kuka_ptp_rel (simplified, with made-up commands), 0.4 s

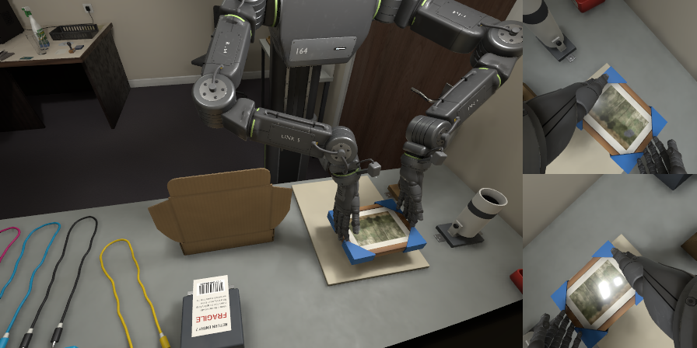R joints 61 27 -86 92 52 -59 152, 534 10 140, 14 80 -59, 33 -59 -73, 25, tips 47 87 62, 23 120 81, 3 131 83, -15 124 79, -34 104 71. L joints 79 37 -110 99 58 -44 163, 533 67 142, 20 -79 -58, -29 -62 73, 27, tips 47 -87 62, 22 -120 82, 3 -133 81, -15 -126 77, -34 -102 73. Torso joints 884. Base. Camera 879 -330 650, -72 14 -68, 19 98 0

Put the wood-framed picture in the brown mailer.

R: PTP_REL {A1 1.38, A2 2.57, A3 1.74, A4 5.15, A5 -0.01, A6 -3.75, A7 2.95}
R: GRIP(23.5)
R: SET_index({index_x 0.0, index_y 1.1, index_z 0.1})
R: SET_middle({middle_x 0.8, middle_y -1.6, middle_z 1.7})
R: SET_ring({ring_x -0.2, ring_y -1.5, ring_z 2.2})
R: SET_little({little_x -0.1, little_y 0.8, little_z -1.0})
L: PTP_REL {A1 2.79, A2 -0.17, A3 1.39, A4 1.79, A5 3.93, A6 -2.45, A7 -3.10}
L: GRIP(22.7)
L: SET_middle({middle_x 0.4, middle_y 3.2, middle_z 2.2})
L: SET_ring({ring_x 0.4, ring_y 2.5, ring_z 2.4})
L: SET_little({little_x 0.1, little_y -1.5, little_z -0.3})
